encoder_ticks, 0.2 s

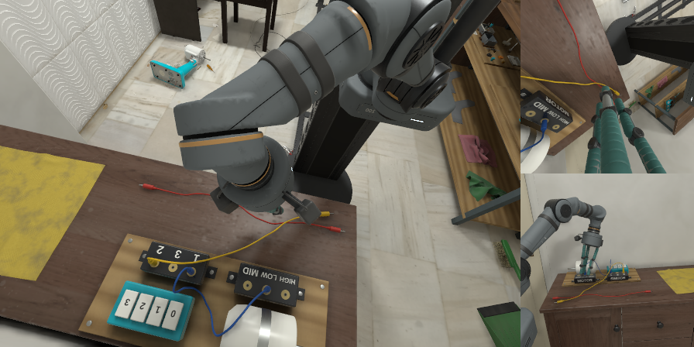R joints 3 38 47 61 -37 116 -4, 487 -232 142, -27 29 -92, -94 -27 19, 28. Torso joints 706. Camera 709 -266 594, -52 -3 -85, -20 98 9
2086,2479,2581,2748,1630,3370,1998,28,706

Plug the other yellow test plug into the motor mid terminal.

2097,2482,2631,2763,1661,3423,2054,28,706
